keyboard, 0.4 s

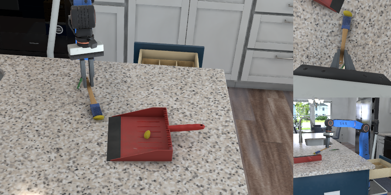R -192 878 1395, 5 99 -11, -94 1 -34, 16. Camera 1849, 3 56 83, 100 -5 0

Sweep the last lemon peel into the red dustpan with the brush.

> a24 s26 q11 x16
